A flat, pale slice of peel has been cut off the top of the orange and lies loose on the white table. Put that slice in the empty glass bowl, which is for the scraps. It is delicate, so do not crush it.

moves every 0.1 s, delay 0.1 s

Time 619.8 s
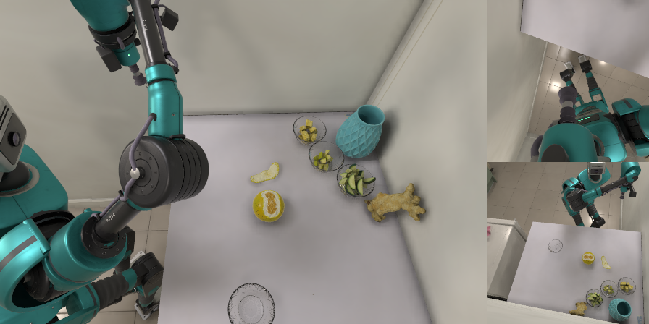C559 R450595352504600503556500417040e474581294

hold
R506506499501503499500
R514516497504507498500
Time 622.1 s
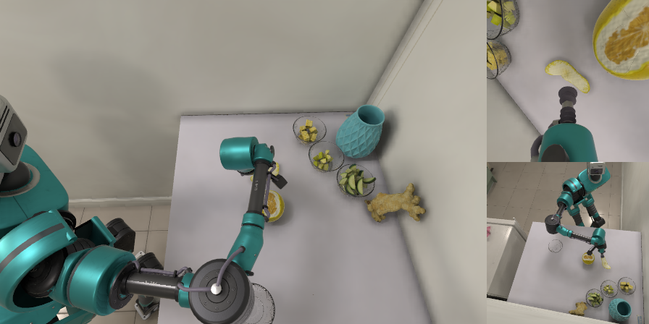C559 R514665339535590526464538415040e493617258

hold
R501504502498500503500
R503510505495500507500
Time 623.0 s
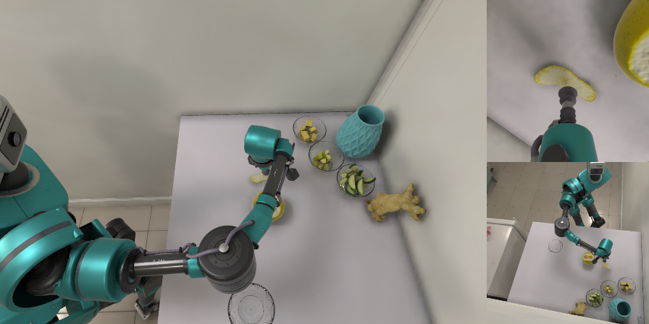C559 R518677345510599507457511410000e494623276

R501517502496500504500
R500510501
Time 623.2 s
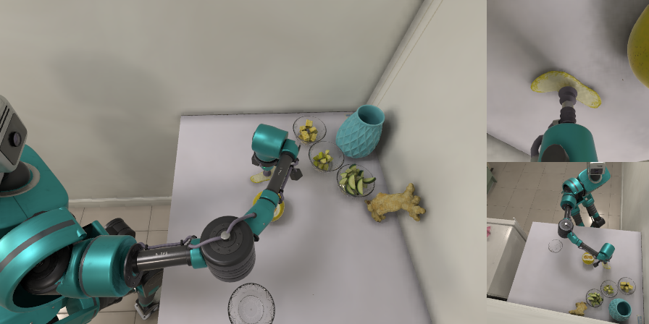C559 R518681346505600504457505410000e494625279

R500504500
hold
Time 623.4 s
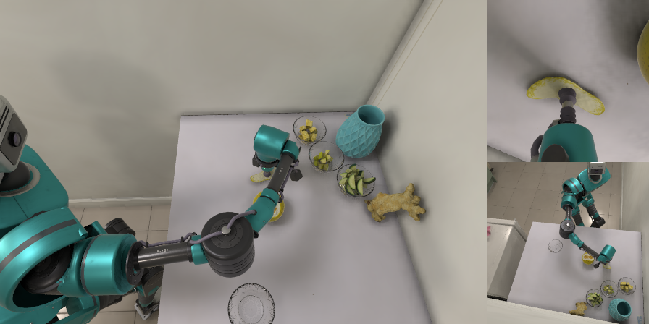C559 R518683346504600503457504410000e494625279

R500496499501500499500
R500486498502501498500
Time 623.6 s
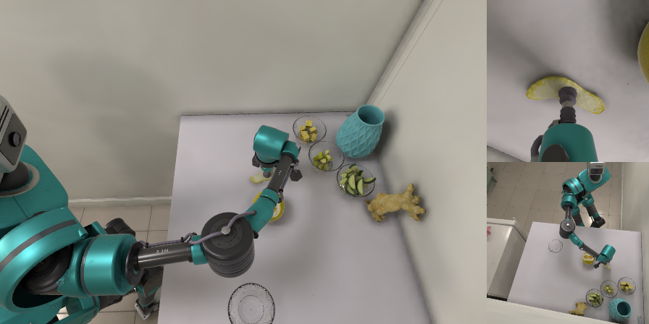C559 R518683346504600503457504410000e494625279

R499473496504503495500
R497463492507505491500
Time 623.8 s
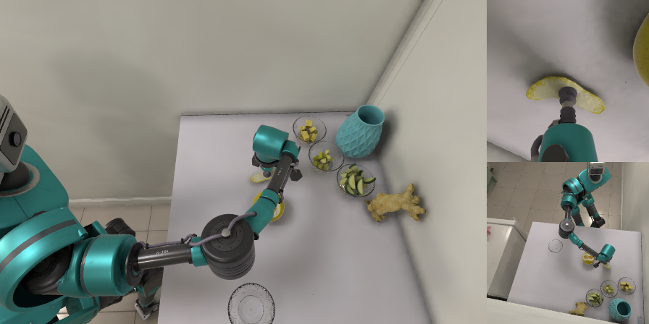C559 R518678345507600505456507411000e494622276

R496458489509508489500
R496458487510509489500
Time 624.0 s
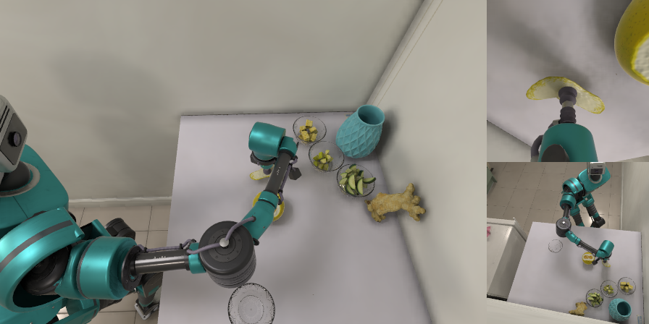C559 R517670343515598511453517413000e494619269

R496463489509507490500e496485475
R497471491507506492500e496489480
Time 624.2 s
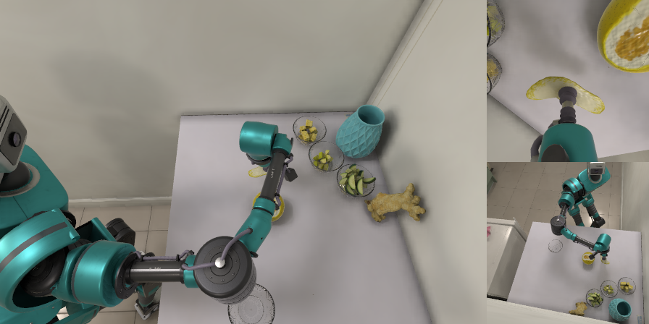C559 R516661341524596517449527418000e493615263

R499482494505504495500e497493488
R500493498
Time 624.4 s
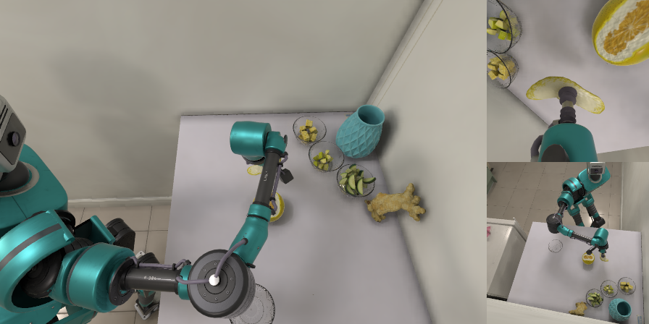C559 R516655339530593521447534422000e493614260

hold
hold
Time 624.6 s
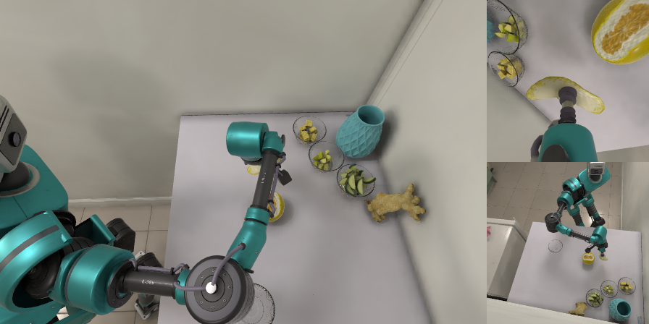C559 R516654339531593522447536423000e492614259

R499500497
R498501484500503499500
